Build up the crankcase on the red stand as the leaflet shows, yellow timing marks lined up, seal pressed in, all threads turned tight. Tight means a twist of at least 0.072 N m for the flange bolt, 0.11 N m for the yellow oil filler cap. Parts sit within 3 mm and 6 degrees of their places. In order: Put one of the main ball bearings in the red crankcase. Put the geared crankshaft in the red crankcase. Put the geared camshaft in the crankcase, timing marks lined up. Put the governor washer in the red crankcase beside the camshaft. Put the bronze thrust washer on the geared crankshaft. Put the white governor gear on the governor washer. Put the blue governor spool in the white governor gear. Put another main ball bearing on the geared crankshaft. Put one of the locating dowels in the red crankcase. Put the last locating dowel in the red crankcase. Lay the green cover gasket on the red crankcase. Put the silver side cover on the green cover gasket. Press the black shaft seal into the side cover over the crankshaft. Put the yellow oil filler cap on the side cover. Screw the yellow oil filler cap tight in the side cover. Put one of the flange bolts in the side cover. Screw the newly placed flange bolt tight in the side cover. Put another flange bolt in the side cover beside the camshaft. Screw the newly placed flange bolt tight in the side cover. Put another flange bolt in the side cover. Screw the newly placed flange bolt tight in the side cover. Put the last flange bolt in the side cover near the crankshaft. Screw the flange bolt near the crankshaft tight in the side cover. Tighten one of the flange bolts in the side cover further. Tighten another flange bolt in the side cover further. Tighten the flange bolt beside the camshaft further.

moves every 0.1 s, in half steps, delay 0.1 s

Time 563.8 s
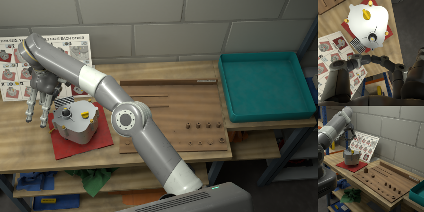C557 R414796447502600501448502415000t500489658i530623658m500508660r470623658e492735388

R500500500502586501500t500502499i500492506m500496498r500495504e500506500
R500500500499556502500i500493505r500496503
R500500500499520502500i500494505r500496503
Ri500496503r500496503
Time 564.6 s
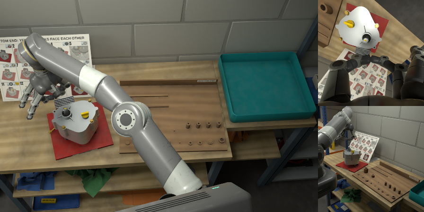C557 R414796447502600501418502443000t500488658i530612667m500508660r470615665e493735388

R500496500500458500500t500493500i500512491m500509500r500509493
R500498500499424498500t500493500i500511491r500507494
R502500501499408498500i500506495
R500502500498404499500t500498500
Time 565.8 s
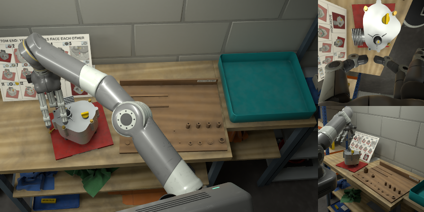C557 R414796447502600501525500403013t500481658i530623659m500517660r470624657e493735388

R502500501500504500500t500505500i500502498m500495500
R502500501500508500500
R500500500500510500500t500505500m500495500
R500500500500516500500t500504500m500495500
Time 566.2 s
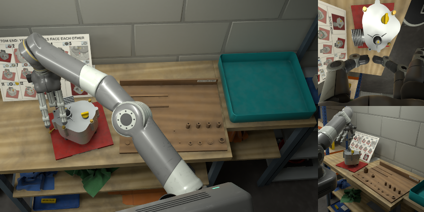C557 R414796447502600501520500402004t500485658i530622659m500512660r470624657e493735388

R500500500502546501500t500503500m500495500
R500500500502578501500t500504500m500495500
R500500500502592501500t500504500m500497500
R500500500502594501500t500500499m500498499e497506503
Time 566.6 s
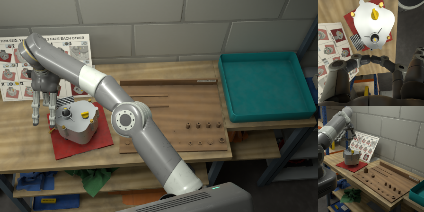C557 R414796447502600501469502405000t500488658i530622659m500508661r470624657e492735388

R500500500502594501500t500501499i500500499m500496498r500496503
R501500502501592502500i500498502r500493506
R500498500502564501500t500502499i500497502m500496498r500492506
R501498498500526500500i500499501r500493505
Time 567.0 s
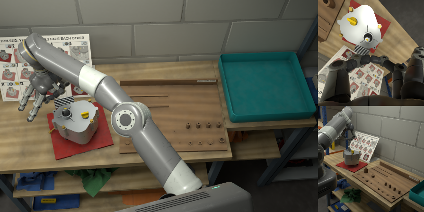C557 R414796447502600501418502442000t500488658i530618663m500507660r470618662e492735388

Rr500494505
Ri500501499r500496503
hold
R500500500500496500500t500501499i500501499m500498498r500499500
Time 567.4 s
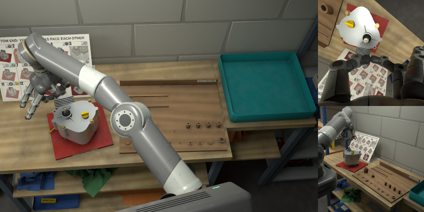C557 R414796447502600501417502444000t500488658i530616664m500507660r470612667e492735388

R500498500500490500500t500497499i500505496m500503499r500507495
R500498500500462500500t500494500i500507494m500508500r500512491
R500498500498426499500t500494500i500506494m500508500r500511492
R502500501498408499500i500504496r500507494
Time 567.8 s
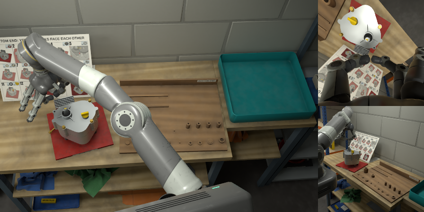C557 R414796447502600501438502421007t500483658i530622659m500514660r470622659e492735388

R500502500498404499500m500503500
R502500501498404499500r500501499e503504503
R502500499498404499500
R502502501498424499500
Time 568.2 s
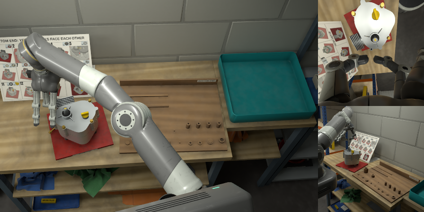C557 R414796447502600500508500400012t500481657i530624657m500516660r470625657e493735388

R500500500500462500500
hold
hold
hold
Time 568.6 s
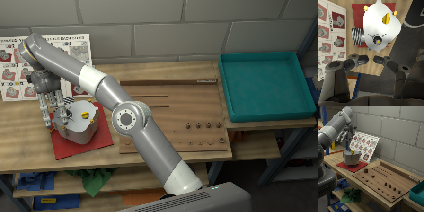C557 R414796447502600501525500403012t500481657i530624657m500516660r470625657e493735388

R500500500500516500500t500505500m500495500
R500500500500530500500
R500500500500524500500m500495500
R502498501500520500500t500504500m500495500
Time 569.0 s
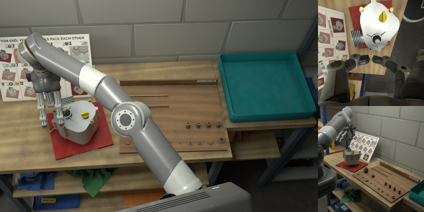C557 R414796447502600500510500401003t500486657i530624657m500512660r470625657e492735388

R502500501502546501500m500495500
R500500500502574501500t500503500m500496500
R500500500502588501500t500504500
R500500500502590501500t500501499i500499501m500497498r500499501e499506502
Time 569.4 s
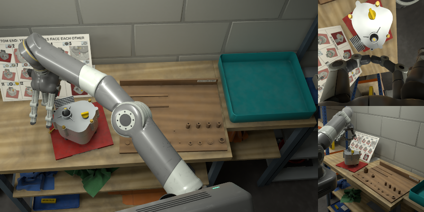C557 R414796447502600501461502408000t500488658i530624657m500509661r470625657e492735388

R501500498502590501500t500501499i500495504m500496498r500494505
R500500500502584501500t500501499i500494505r500493506
R500498500500550500500i500493505m500496498r500492506
R500500500500516500500i500494504r500493505
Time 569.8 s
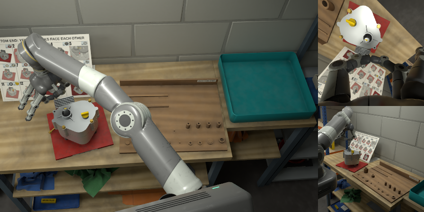C557 R414796447502600501418502443000t500488658i530619662m500508660r470618663e491736387

Ri500495504r500494504
Rr500496503
R501498498499498502500
R501498498499494502500t500499500i500502499m500499499r500502499
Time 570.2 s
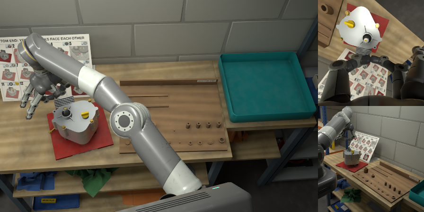C557 R414796447502600501417502444000t500488658i530614665m500508660r470612667e492735388

R502498501500482500500t500496500i500507495m500505500r500508494
R502498501498450499500t500493500i500510492m500509500r500512491
R500500500498420499500r500510492
R500502500498406499500
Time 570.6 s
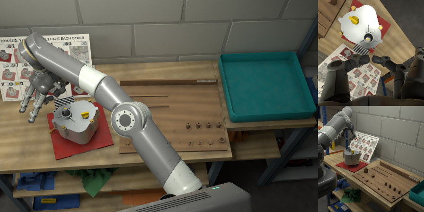C557 R414796447502600501443501418009t500483658i530623658m500515660r470623658e492735388

R502500501499404498500e502506501
R500500500499404498500
R500500500498406499500
R501500498500436500500
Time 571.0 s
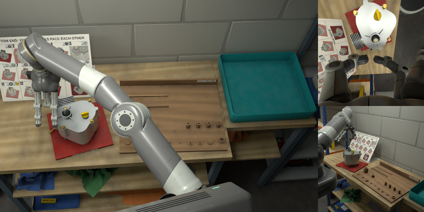C557 R414796447502600501513500401012t500481658i530624657m500517660r470625657e492735388

R502498501500474500500
hold
hold
R500502500500530500500t500503500m500498500
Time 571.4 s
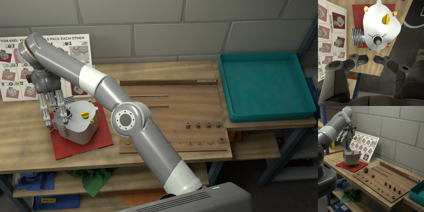C557 R414796447502600501525500403012t500481658i530624657m500517660r470625657e492735388

R500500500502556501500t500506500m500495500
R500500500502544501500m500495500
R500500500500524500500t500505500m500495500
R500500500500540500500t500504500m500495500
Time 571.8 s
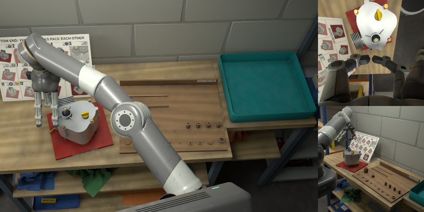C557 R414796447502600501494501400002t500487658i530624657m500512660r470625657e492735388

R500500500502566501500t500503500m500495500
R501498498502578501500t500501500m500499500
R500498500502580501500t500501499i500499501m500496498r500499501e505506504
R500500500501578502500t500502499i500494505r500496503
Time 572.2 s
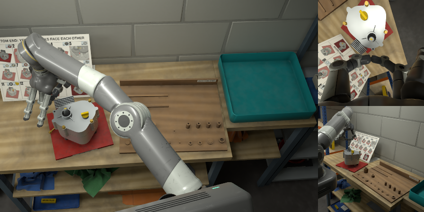C557 R414796447502600501442502419000t500488658i530624657m500509661r470625657e492736388

R502502501501572502500i500493506r500494505
R502498501500544500500i500492506r500495505
R500498500500516500500i500493505r500492506
R498500499500502500500i500494504r500495504
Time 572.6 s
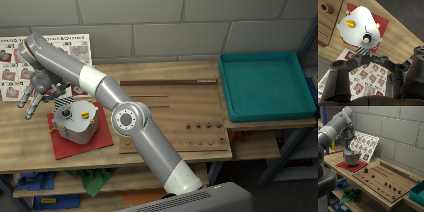C557 R414796447502600501417502445000t500489658i530615664m500508660r470618663e492736388

R502500501i500496503r500499501
Ri500497502
hold
R500500500500496500500t500501499i500501500m500498498r500503498
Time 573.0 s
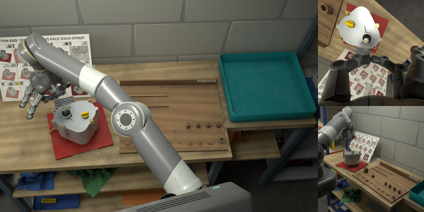C557 R414796447502600501417502444000t500489658i530611667m500508660r470616665e492735388

R500498500500492500500t500497500i500506496m500502499r500504496
R500498500500468500500t500494500i500511491m500507500r500505496
R500498500498432499500t500493500i500511491m500508500
R502500501498412499500
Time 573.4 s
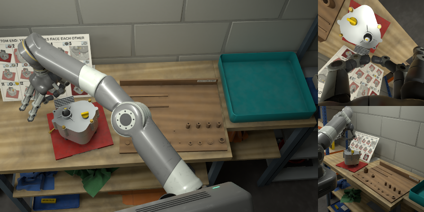C557 R414796447502600501436502423007t500484658i530621660m500514660r470619662e492735388

R502500499498406499500r500505495
R502500501498404499500m500501500r500504496
R500500500498404499500r500504496
R500502500498416499500r500503497e502506501
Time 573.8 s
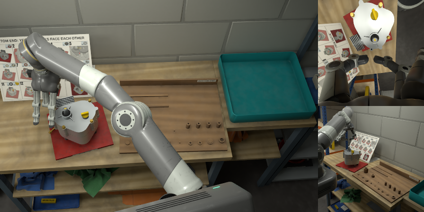C557 R414796447502600500504500400012t500481658i530624657m500517660r470620661e492735388

R500500500500454500500
hold
Rr500503497
Rr500503497
